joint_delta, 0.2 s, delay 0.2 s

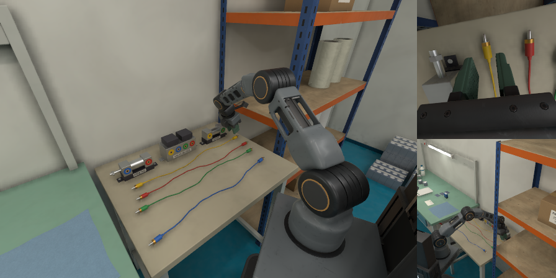R joints 39 49 73 -28 55 90, 464 -423 866, -17 -35 -92, -91 41 1, 28. Torso joints 451. Base. Camera 162 456 1383, 38 -76 -53, -89 -45 -1

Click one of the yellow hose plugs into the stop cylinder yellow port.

R506529495496476500500 B500500500
